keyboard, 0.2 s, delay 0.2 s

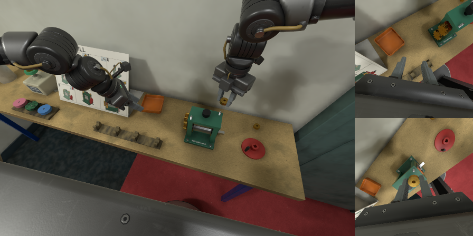R 167 392 361, 0 100 0, 69 0 -73, 28. L -153 440 384, 45 86 24, 48 0 -88, 41. Base. Head 12 54. Camera 1485, 0 81 58, 100 0 0

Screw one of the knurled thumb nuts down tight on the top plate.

R> f1 s1 x28
